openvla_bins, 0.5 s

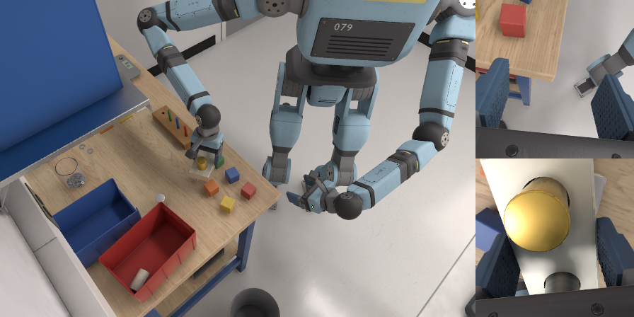R -108 -6 1158, -10 71 70, -95 -27 14, 70. L 196 95 1060, -63 -21 75, 69 -58 42, 77. Camera 1057, 4 -56 -83

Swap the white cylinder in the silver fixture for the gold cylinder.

84 122 128 126 168 187 162 128 128 128 128 128 128 209
